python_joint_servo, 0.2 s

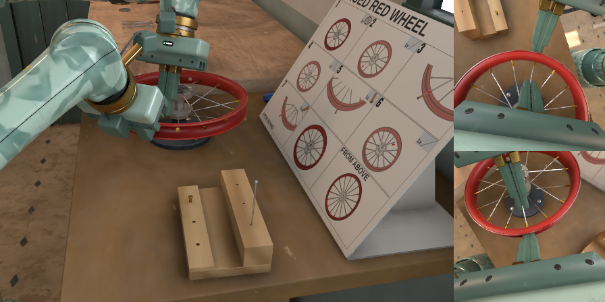R joints 77 9 -57 88 -133 92 133, 538 96 71, 5 63 -77, 100 -8 0, 0. L joints 96 46 -76 96 -107 99 105, 543 168 80, -3 -41 -91, -100 7 0, 0. Torso joints 223. Base. Camera 806 -490 406, -19 84 -50, 97 24 3
right.servo_j([1.351, 0.161, -1.002, 1.532, -2.326, 1.606, 2.321])
right.gripper.move(0.000)
left.servo_j([1.675, 0.806, -1.326, 1.671, -1.875, 1.720, 1.831])
left.gripper.move(0.000)
torso.move(0.223)
base.move(0.000, 0.000, 0.000)

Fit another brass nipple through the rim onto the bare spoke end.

right.servo_j([1.342, 0.173, -0.997, 1.545, -2.320, 1.601, 2.316])
left.servo_j([1.672, 0.802, -1.326, 1.672, -1.876, 1.716, 1.836])
